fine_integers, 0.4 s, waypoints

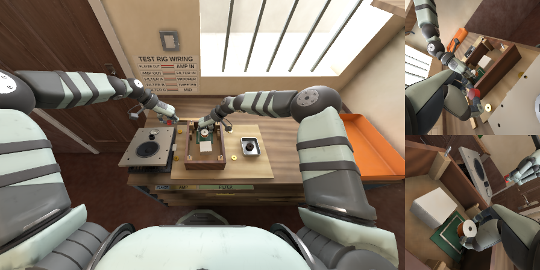R 536 -10 71, 0 1 -100, 0 100 1, 20, tips 12 17 104, 12 61 105, 5 38 53, -8 36 47. L 519 149 164, 0 1 -100, -1 100 1, 9, tips 13 -23 91, 15 -53 92, 6 -37 55, -8 -35 49. Base. Head 0 55. Camera 128 1 636, 57 0 -82, 0 -100 0
53597,-982,7135,54,-31397,-175,1991,1155,1687,10415,1218,6117,10524,526,3759,5319,-849,3573,4683,51939,14855,16388,203,-31393,-97,916,1281,-2320,9092,1468,-5283,9202,560,-3710,5455,-839,-3527,4885,0,0,0,15,9597

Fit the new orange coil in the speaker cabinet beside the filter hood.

53613,-1033,6063,21,-31449,-99,470,1263,3189,10115,1413,4675,10196,525,3709,5388,-845,3536,4757,51919,14912,16388,237,-31358,-22,0,1238,-2520,8984,1572,-4678,8927,560,-3703,5377,-841,-3524,4893,-32,20,-1,16,9592
